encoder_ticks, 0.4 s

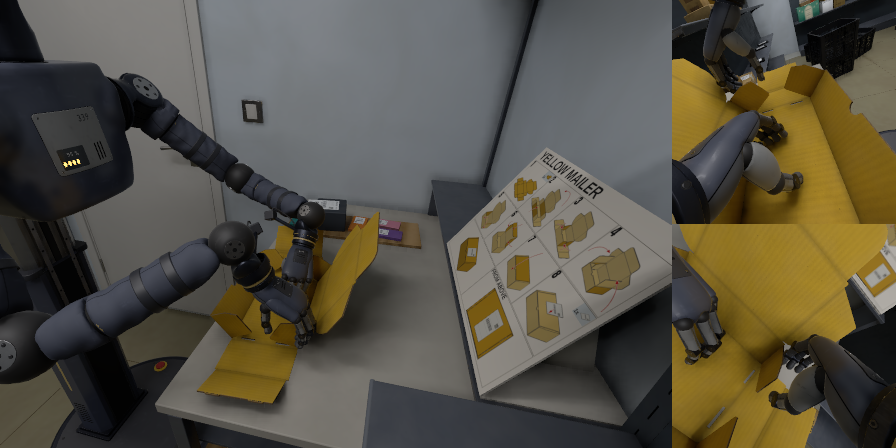R joints 36 15 -38 93 22 -86 25, 571 -86 80, -14 -4 -99, 96 23 -14, 45, tips 15 17 125, 21 77 125, 4 77 125, -12 77 122, -28 80 109. L joints 39 25 -47 73 85 -71 -45, 503 70 20, -28 -15 -95, -27 96 -8, 60, tips 18 -9 124, 21 -83 126, 4 -84 125, -12 -84 121, -27 -83 111. Torso joints 779. Base. Camera 746 -518 564, -16 87 -47, 98 21 4
2457,2222,1616,3103,2297,1073,2332,45,15,17,125,21,77,125,4,77,125,-12,77,122,-28,80,109,2492,2333,1514,2884,3018,1235,1532,60,18,-9,124,21,-83,126,4,-84,125,-12,-84,121,-27,-83,111,779,0,0,2048

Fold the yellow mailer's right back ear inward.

2459,2143,1567,3034,2218,1139,2373,45,15,17,124,22,76,126,4,76,125,-12,78,122,-28,79,109,2483,2328,1515,2866,3022,1241,1516,58,15,-11,124,21,-84,126,4,-84,125,-12,-84,122,-27,-87,109,778,0,0,2048
